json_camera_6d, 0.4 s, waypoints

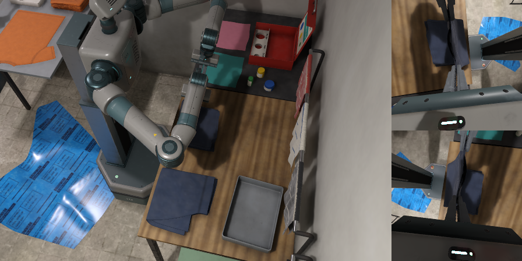R -10 -122 1758, -9 33 94, 97 23 1, 5. L 21 -252 1842, -17 68 71, -97 -23 -1, 4. Base. Camera 2436, -2 -54 -84
{"right": {"position": [-0.010, -0.122, 1.758], "rotation": [0.217, -0.916, 0.338, 0.972, 0.233, 0.007], "gripper": 0.005}, "left": {"position": [0.021, -0.252, 1.842], "rotation": [-0.160, 0.697, -0.699, -0.972, -0.234, -0.011], "gripper": 0.004}, "base": [0.000, 0.000, 0.000]}

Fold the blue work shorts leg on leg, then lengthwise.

{"right": {"position": [-0.013, -0.123, 1.759], "rotation": [0.218, -0.915, 0.339, 0.972, 0.235, 0.010], "gripper": 0.003}, "left": {"position": [0.019, -0.253, 1.842], "rotation": [-0.159, 0.697, -0.699, -0.972, -0.235, -0.013], "gripper": 0.000}, "base": [0.001, 0.000, 0.000]}
